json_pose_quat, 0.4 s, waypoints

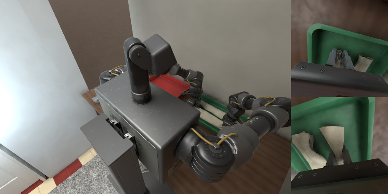R 580 -176 845, 7 0 -100, -100 -1 -7, 18. L 580 91 846, 6 0 -100, 100 2 6, 21. Base. Camera -171 -310 1755, 44 58 -68, 74 -67 -9
{"right": {"position": [0.580, -0.176, 0.845], "rotation": [0.024, -0.711, 0.702, -0.025], "gripper": 0.018}, "left": {"position": [0.580, 0.091, 0.846], "rotation": [0.023, 0.700, 0.713, 0.023], "gripper": 0.021}, "base": [0.000, 0.000, 0.000]}

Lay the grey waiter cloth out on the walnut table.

{"right": {"position": [0.579, -0.177, 0.848], "rotation": [0.024, -0.712, 0.702, -0.024], "gripper": 0.050}, "left": {"position": [0.580, 0.091, 0.848], "rotation": [0.023, 0.700, 0.713, 0.025], "gripper": 0.037}}
